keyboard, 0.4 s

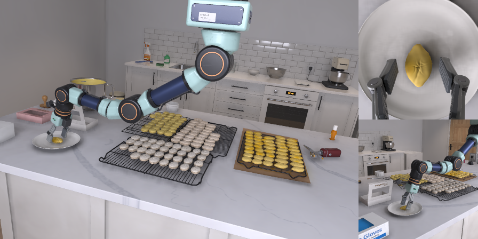R -505 529 1168, -30 93 19, 52 0 85, 62. Base. Camera 562, 3 32 95, 100 -9 0

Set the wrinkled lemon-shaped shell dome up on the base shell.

> d12 r37 s6 z6
